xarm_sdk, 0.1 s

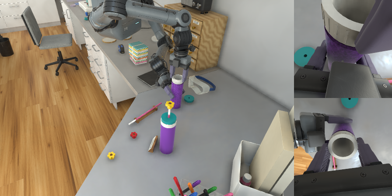R 535 -260 1022, -1 0 -100, 99 -13 -1, 60. L 540 -263 918, 80 -39 -46, -44 -90 0, 65. Base. Camera 837 -1113 1567, -40 69 -61, 87 49 -1
right.set_servo_cartesian([534.6, -260.3, 1022.0, -179.6, 0.1, 82.8])
right.set_gripper_position(544)
left.set_servo_cartesian([540.0, -262.7, 918.0, -179.8, -62.4, -26.1])
left.set_gripper_position(584)
base.move(0.0, 0.0, 0.0)

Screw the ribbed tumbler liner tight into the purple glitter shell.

right.set_servo_cartesian([534.7, -260.3, 1022.1, -179.6, 0.1, 56.3])
right.set_gripper_position(458)
left.set_servo_cartesian([540.1, -262.7, 917.9, -179.7, -62.5, -26.1])
left.set_gripper_position(495)
base.move(-0.1, -0.2, 0.0)
